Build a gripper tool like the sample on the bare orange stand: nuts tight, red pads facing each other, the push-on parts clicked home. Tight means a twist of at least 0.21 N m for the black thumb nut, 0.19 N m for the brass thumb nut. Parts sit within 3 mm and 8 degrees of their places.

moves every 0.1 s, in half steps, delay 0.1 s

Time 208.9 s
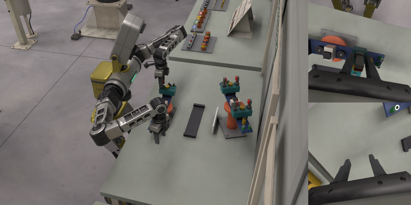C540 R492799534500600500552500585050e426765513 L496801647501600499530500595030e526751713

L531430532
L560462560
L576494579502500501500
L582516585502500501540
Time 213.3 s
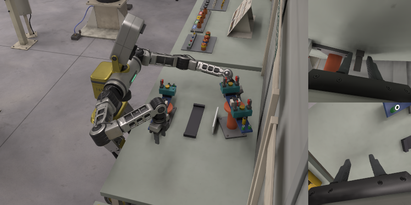C540 R492799534500600500552500585050e426766513 L609835623520562424597500526038e531795695

hold
L503502500500500500462
hold
hold
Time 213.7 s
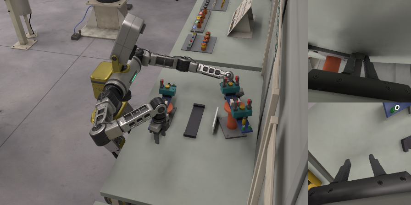C540 R492799534500600500552500585050e426766513 L609837621520562424597500525021e531794688

hold
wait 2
L499498502
L497488508
L496476519
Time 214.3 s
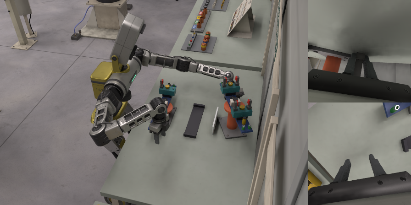C540 R492799534500600500552500585050e426766513 L609837621520562424597500525021e531794689

L493470541500498500500
L487472562
L473482579499494502500
L457490587499490502500
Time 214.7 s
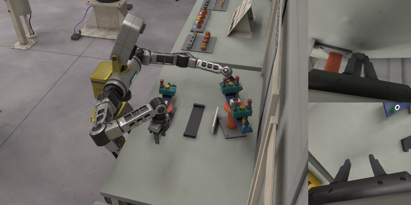C540 R492799534500600500552500585050e426766513 L608831630521562425596499526021e531794702

L438496586500490500500
L420500578500490500500
L405506565499488502500
L393510549499488502500
